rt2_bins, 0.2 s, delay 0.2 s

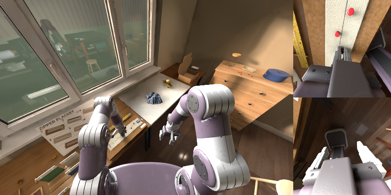R 314 -155 238, 0 0 -100, 0 -100 0, 94. L 432 211 42, 0 0 -100, -70 -71 0, 10. Base. Camera 23 -1 903, 72 -1 -69, -1 -100 0

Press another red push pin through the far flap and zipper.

0 127 128 128 128 128 128 0 128 128 129 128 128 128 189 128 128 128
